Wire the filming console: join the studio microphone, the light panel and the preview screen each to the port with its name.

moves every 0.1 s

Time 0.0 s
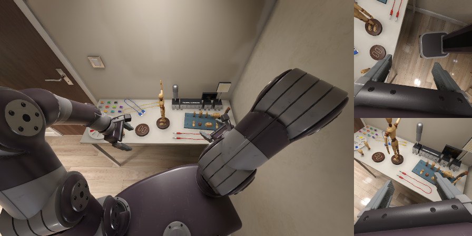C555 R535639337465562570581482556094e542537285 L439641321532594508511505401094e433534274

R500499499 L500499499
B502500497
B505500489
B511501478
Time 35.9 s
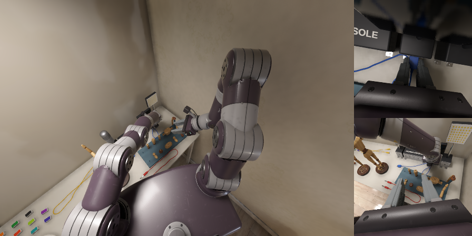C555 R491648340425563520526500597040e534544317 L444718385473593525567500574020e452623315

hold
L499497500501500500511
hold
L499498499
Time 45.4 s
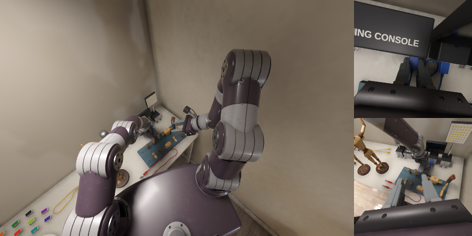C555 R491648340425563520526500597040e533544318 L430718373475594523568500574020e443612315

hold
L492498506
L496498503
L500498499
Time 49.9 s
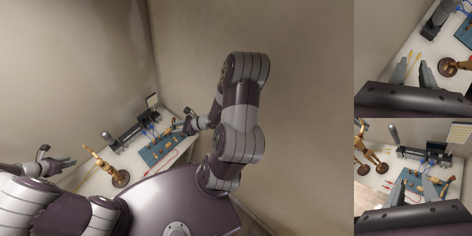C555 R492650340425563520526500597040e535545317 L355678305517586548595500468031e380569267

L501560514498507501500
L503558518499504501500
L504553519500504502500
L503547518500503502500
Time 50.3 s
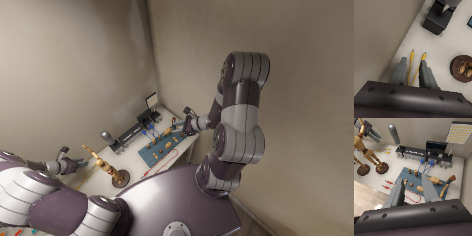C555 R492650340425563520526500597040e535545317 L356703312521587544591499459031e374591274

L503535514500502501500
L502524509
L501512504
hold
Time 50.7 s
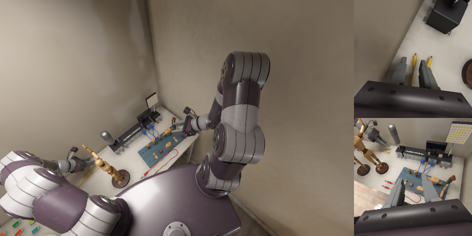C555 R492650340425563520526500597040e535545317 L356714317521588543590499457031e374602278

hold
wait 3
L501499500
hold
hold
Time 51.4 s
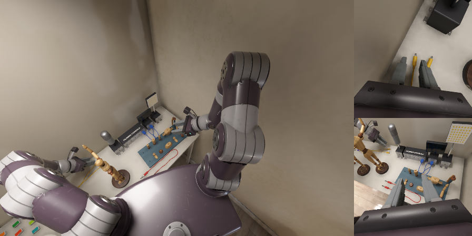C555 R491650340425563520526500597040e535545317 L356714317521588543590500457031e374602278

hold
L505507501500498500494
L509515501500495500500
L508519501
L505519500500498500500
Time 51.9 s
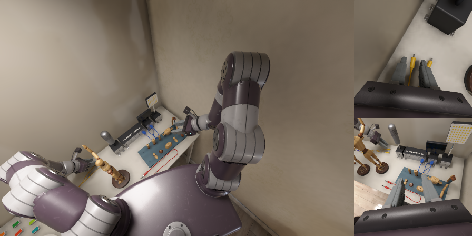C555 R491650340425563520526500597040e535545317 L358720317519588544592499461031e374607279

L501513500
L501507499
L501503499
L501503499
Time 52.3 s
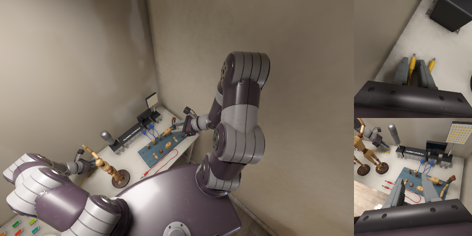C555 R492650340425563520526500597040e535545317 L359724317519588544592499462025e374611279

L500503499
L501503499
L501502500
hold
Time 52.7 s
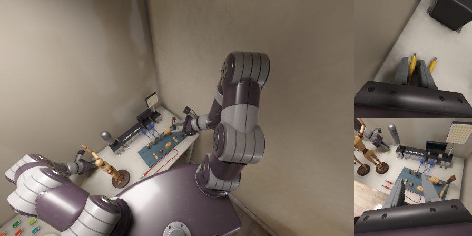C555 R491650340425563520526500597040e535545317 L358726318519588544592500462025e374612279

hold
hold
L501500500501500500495
hold
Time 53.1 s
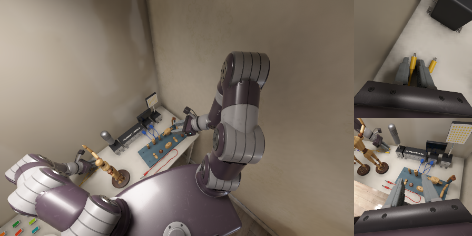C555 R491650340425563520526500597040e535545317 L358726317519587545592500462020e374612279

hold
hold
L501500500500500501480
hold
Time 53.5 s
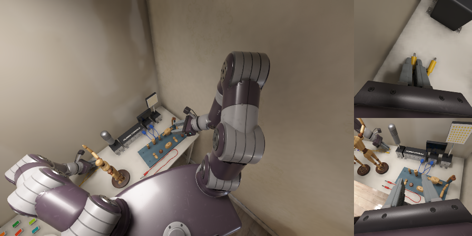C555 R491650340425563520526500597040e535545317 L359726317518587545593500462011e374612279

hold
L501500500500500500500
L501495500
L501486500
L500471499501499500500
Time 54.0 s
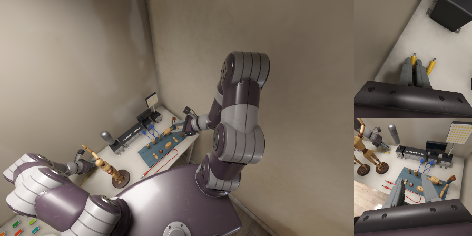C555 R492650340425563520526500597040e535545317 L359723318518588545593500462011e375610279

L499457497502496500500
L497446496505492500500
L495440495507489499500
L494436493508487499500
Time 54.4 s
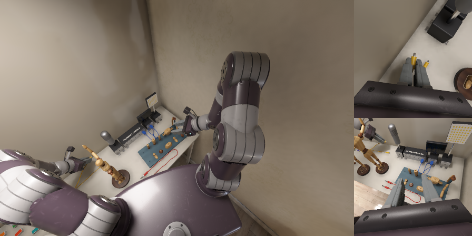C555 R491650340425563520526500597040e535545317 L357702316512585552596503473011e376591274

L493435493509486499500
L493435493509486500500
L493436493509486500500
L493435493509486499500
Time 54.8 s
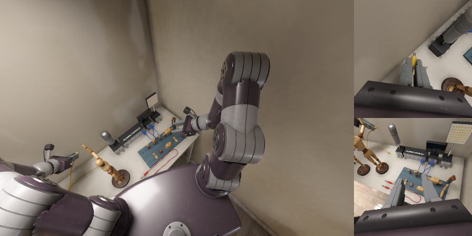C555 R491650340425563520526500597040e535545317 L354676314500577563600506494011e384569266

L493435493509486499500
L493435493509486500500
L492435492509486500500
L492435492509486500500
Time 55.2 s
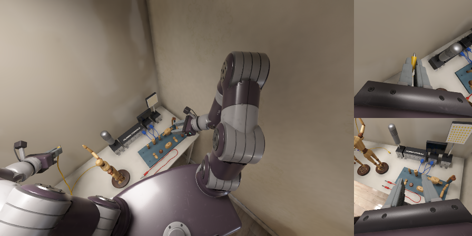C555 R491650340425563520526500597040e535545317 L350649311485569571599505516011e396552258

L492434492509485500500
L491435491509484500500
L489436489508481500500
L486441486507477500500
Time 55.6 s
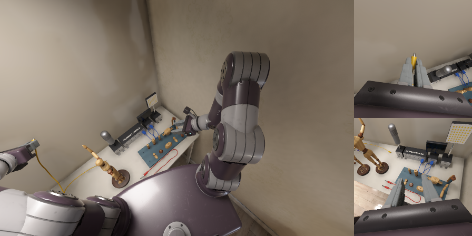C555 R491650340425563520526500597040e535545317 L346622307467560573592502540011e413539252

L483450484505473500500
L483459483502471500500
L484465483500469500500
L490464489500470501500
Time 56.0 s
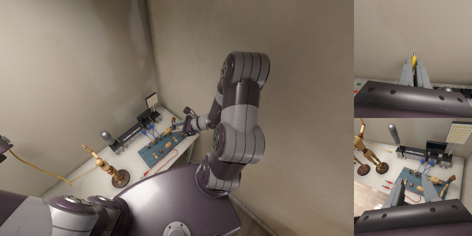C555 R491650340425563520526500597040e535545317 L338604300440557556568500573011e428533249

L500458498501474502500
L512454507502479503500
L519454515502485504500
L522456519502489504500
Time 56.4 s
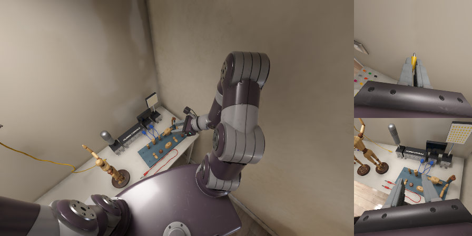C555 R491650340425563520526500597040e535545317 L342585302423553535542500591011e440528246

L522458520502491504500
L519464517501493504500
L514473513501495503500
L508484508
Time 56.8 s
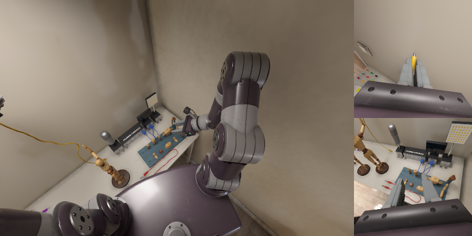C555 R491650340425563520526500597040e534545317 L349570309416547527531500595011e443528243

L503493503
hold
hold
hold
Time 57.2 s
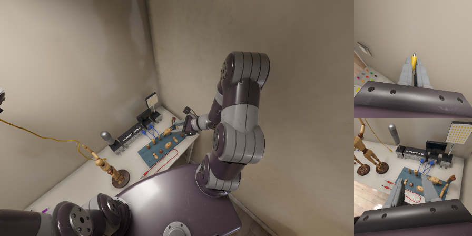C555 R491650340425563520526500597040e535545317 L350569310416547527531500595011e443528243

hold
hold
hold
hold
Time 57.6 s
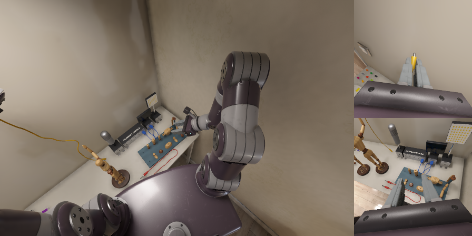C555 R491650340425563520526500597040e535545317 L350569310416547527531500595011e443528243

hold
hold
hold
hold
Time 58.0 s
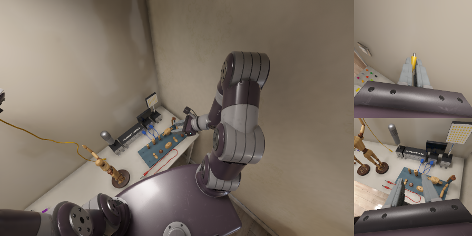C555 R491650340425563520526500597040e535545317 L350569310416547527531500595011e443528243

hold
hold
hold
hold
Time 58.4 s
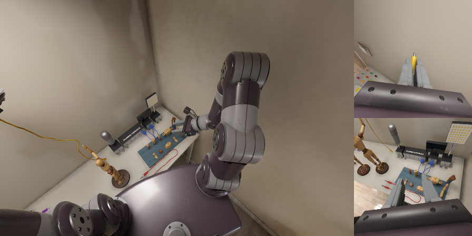C555 R491650340425563520526500597040e535545317 L350569310416547527531500595011e443528243

hold
hold
hold
hold
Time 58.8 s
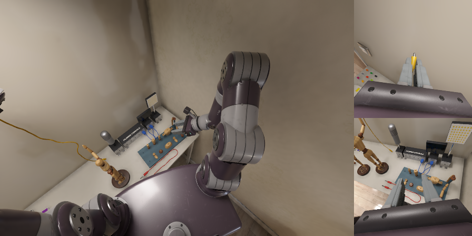C555 R491650340425563520526500597040e535545317 L350569310416547527531500595011e443528243

hold
hold
hold
hold
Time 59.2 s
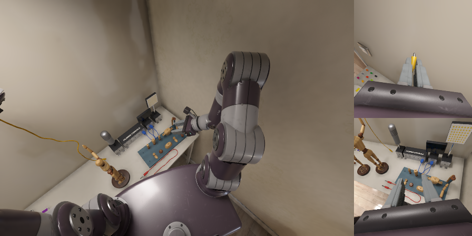C555 R491650340425563520526500597040e535545317 L350569310416547527531500595011e443528243

hold
hold
L505500506500500505500
L512501515500500509500
